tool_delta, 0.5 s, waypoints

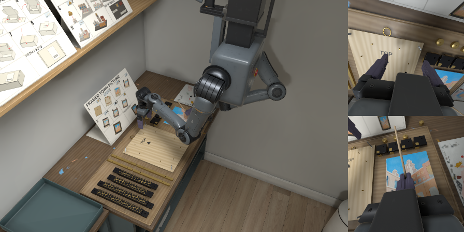R 111 1283 1432, -69 65 32, 43 1 90, 5. L -151 1266 1328, 0 100 0, 43 0 90, 94. Base. Camera 1370, 1 68 74, 100 -2 0

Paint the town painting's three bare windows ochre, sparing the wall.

R491499492499499499495 L499501499 B500500500
